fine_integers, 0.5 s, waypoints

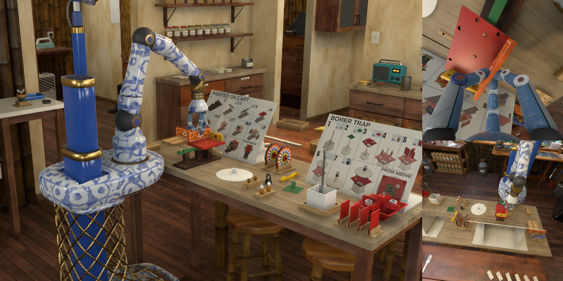R 418 -44 129, -1 -7 -100, -1 100 -7, 5, tips 0 -15 147, 7 5 146, -6 5 146. Base. Camera -1135 -1701 751, 67 68 -28, 71 -70 1
41839,-4395,12883,91,-31292,1052,487,0,-1463,14715,686,527,14562,-618,512,14630,0,0,0

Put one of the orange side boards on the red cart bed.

41867,-4379,12375,91,-31294,1049,0,0,-1063,14516,386,327,14362,-317,311,14429,0,8,0
